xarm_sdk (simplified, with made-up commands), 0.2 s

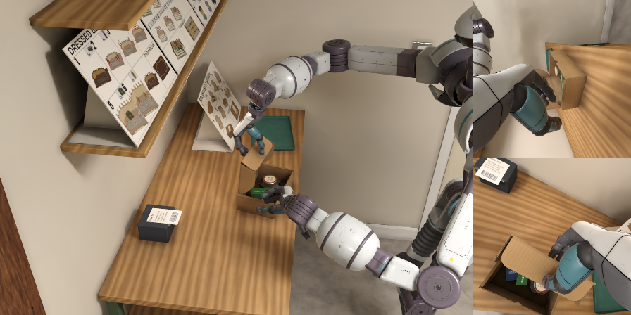R 726 -143 1043, -38 12 -92, 86 -31 -40, 40, tips 21 27 153, 30 88 155, 6 88 154. L 681 83 973, 77 -36 -52, 40 92 -4, 36, tips 22 -29 153, 30 -86 154, 6 -86 154. Base. Camera 699 1495 2149, 5 -82 -57, -100 -5 0
right.set_servo_cartesian([725.7, -143.5, 1043.1, -156.2, 0.6, 70.7])
right.set_gripper_position(288)
right.move_thumb(21.4, 27.3, 153.1)
right.move_index(29.8, 88.0, 154.5)
right.move_middle(6.1, 88.1, 154.0)
left.set_servo_cartesian([681.3, 82.8, 973.2, -175.6, 58.3, 160.4])
left.set_gripper_position(260)
left.move_thumb(21.6, -29.4, 153.0)
left.move_index(30.3, -86.1, 154.4)
left.move_middle(5.8, -86.2, 154.3)
base.move(0.0, 0.0, 0.0)

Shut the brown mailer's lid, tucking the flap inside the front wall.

right.set_servo_cartesian([708.4, -137.5, 1035.5, -165.1, 0.8, 70.6])
right.set_gripper_position(286)
right.move_thumb(21.1, 27.8, 153.2)
right.move_middle(6.1, 88.2, 153.7)
left.set_servo_cartesian([681.8, 82.7, 974.0, -175.6, 58.4, 160.4])
left.move_thumb(21.4, -29.0, 153.0)
left.move_middle(5.8, -86.3, 154.1)
base.move(-0.1, -0.1, 0.0)
